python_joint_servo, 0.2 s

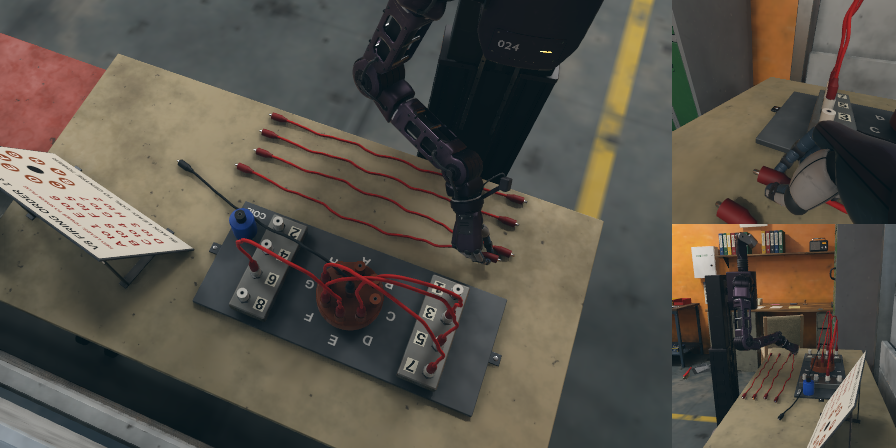R joints -4 21 -49 107 -16 -44 84, 352 43 36, 11 57 -82, 99 -16 3, 5, tips 14 25 104, 14 48 105, 5 36 54, -8 33 50, -18 33 45. Torso joints 791. Base. Camera 854 -160 1178, -40 -10 -91, -22 98 -1
arm.servo_j([-0.065, 0.362, -0.862, 1.874, -0.285, -0.776, 1.468])
arm.gripper.move(0.005)
arm.move_thumb(0.014, 0.025, 0.104)
arm.move_index(0.014, 0.048, 0.105)
arm.move_middle(0.005, 0.036, 0.054)
arm.move_ring(-0.008, 0.033, 0.050)
arm.move_little(-0.018, 0.033, 0.045)
torso.move(0.791)
base.move(0.000, 0.000, 0.000)

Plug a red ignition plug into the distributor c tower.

arm.servo_j([-0.023, 0.399, -0.883, 1.959, -0.248, -0.879, 1.396])
arm.gripper.move(0.000)
arm.move_thumb(0.018, 0.051, 0.093)
arm.move_index(0.018, 0.025, 0.093)
arm.move_middle(0.005, 0.037, 0.053)
arm.move_ring(-0.008, 0.033, 0.049)
arm.move_little(-0.017, 0.033, 0.044)
base.move(0.000, 0.000, -0.001)
